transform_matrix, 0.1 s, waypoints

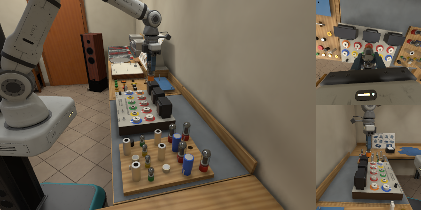R 548 279 267, 0 -1 -100, 48 -88 0, 36. Base. Camera 590 -605 532, 0 88 -48, 100 2 3
matrix: 0.880 0.476 -0.002 0.548 0.476 -0.879 -0.006 0.279 -0.005 0.004 -1.000 0.267; gripper: 0.036
base: 0.000 0.000 0.000

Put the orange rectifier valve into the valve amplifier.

matrix: 0.898 0.441 0.003 0.508 0.441 -0.898 0.000 0.346 0.003 0.002 -1.000 0.263; gripper: 0.000
base: 0.000 0.000 -0.001
